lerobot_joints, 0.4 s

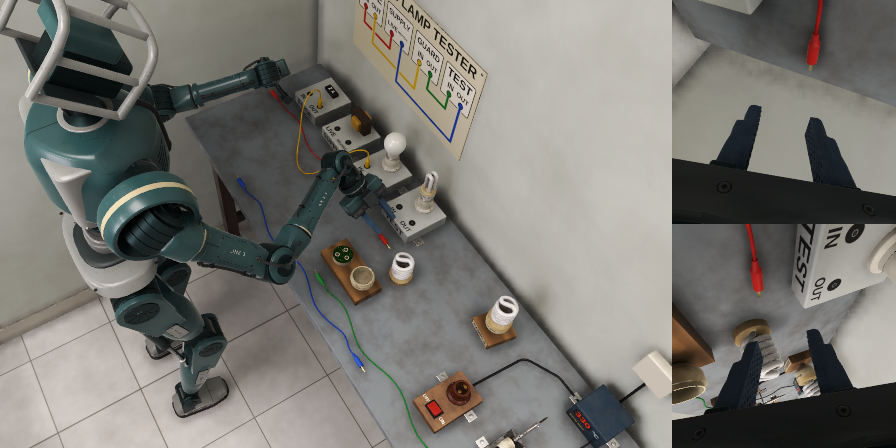R joints 39 15 -41 74 -9 -96 -70, 583 -262 99, 35 -58 -73, 94 22 27, 42. L joints 30 13 -21 77 -23 -90 -84, 578 338 101, 35 62 -70, -94 21 -28, 42. Torso joints 481. Base. Camera -22 -923 1459, 31 44 -84, 85 -52 4
{"right_j1.pos": 38.6, "right_j2.pos": 14.6, "right_j3.pos": -40.6, "right_j4.pos": 74.3, "right_j5.pos": -9.1, "right_j6.pos": -96.4, "right_j7.pos": -70.2, "right_grip.pos": 38, "left_j1.pos": 30.4, "left_j2.pos": 12.7, "left_j3.pos": -20.9, "left_j4.pos": 77.1, "left_j5.pos": -22.7, "left_j6.pos": -90.1, "left_j7.pos": -83.7, "left_grip.pos": 38, "t1.pos": 481.1, "forward.pos": 0.0, "left.pos": 0.0, "turn_left.pos": 0.0}

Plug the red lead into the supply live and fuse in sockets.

{"right_j1.pos": 41.5, "right_j2.pos": 12.8, "right_j3.pos": -45.2, "right_j4.pos": 64.0, "right_j5.pos": -6.7, "right_j6.pos": -93.3, "right_j7.pos": -80.9, "right_grip.pos": 38, "left_j1.pos": 32.6, "left_j2.pos": 13.3, "left_j3.pos": -25.4, "left_j4.pos": 68.5, "left_j5.pos": -20.1, "left_j6.pos": -87.1, "left_j7.pos": -93.8, "left_grip.pos": 38, "t1.pos": 481.1, "forward.pos": -0.1, "left.pos": 0.0, "turn_left.pos": 0.0}
